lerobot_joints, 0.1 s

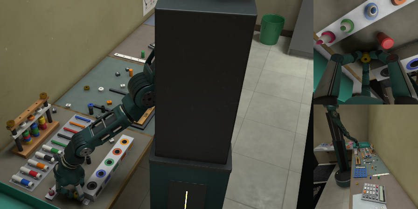R joints -118 25 35 -9 -25 -163, -133 390 16, -2 -8 -100, 32 -94 7, 22, tips 0 -19 151, 16 9 151, -17 10 151. Torso joints 829. Base. Camera -786 0 1008, 76 12 -63, 15 -99 0
{"j1.pos": -118.4, "j2.pos": 25.4, "j3.pos": 35.0, "j4.pos": -8.5, "j5.pos": -24.8, "j6.pos": -162.6, "grip.pos": 15, "thumb_x.pos": 0.0, "thumb_y.pos": -19.4, "thumb_z.pos": 151.3, "index_x.pos": 16.3, "index_y.pos": 9.4, "index_z.pos": 151.1, "middle_x.pos": -16.5, "middle_y.pos": 9.6, "middle_z.pos": 151.1, "t1.pos": 829.2, "forward.pos": 0.0, "left.pos": 0.0, "turn_left.pos": 0.0}

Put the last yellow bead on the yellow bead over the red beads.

{"j1.pos": -118.4, "j2.pos": 25.0, "j3.pos": 36.3, "j4.pos": -8.2, "j5.pos": -25.7, "j6.pos": -163.0, "grip.pos": 5, "thumb_x.pos": 0.0, "thumb_y.pos": -7.4, "thumb_z.pos": 145.9, "index_x.pos": 0.8, "index_y.pos": 0.3, "index_z.pos": 142.2, "middle_x.pos": -1.5, "middle_y.pos": 0.7, "middle_z.pos": 142.4, "t1.pos": 829.2, "forward.pos": 0.2, "left.pos": 0.0, "turn_left.pos": 0.0}
